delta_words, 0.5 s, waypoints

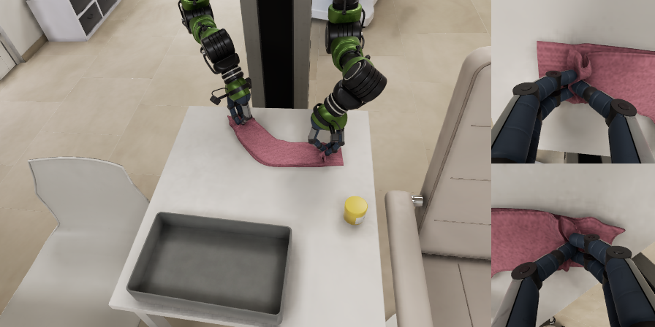R -90 738 823, 0 100 0, -58 0 81, 0, tips 0 -5 145, 12 4 147, -12 2 146. L 146 739 678, -1 100 0, -100 -1 6, 0, tips 0 7 145, 12 -4 146, -12 -5 147. Base. Camera 765, -8 75 65, 99 11 0

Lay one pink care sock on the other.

R left 4 down 6 away 6 tipaway 0 open 13t500487501i500513500m500514500 L right 4 down 5 tipaway 0 open 16t500513501i500485501m500487500 B500500500
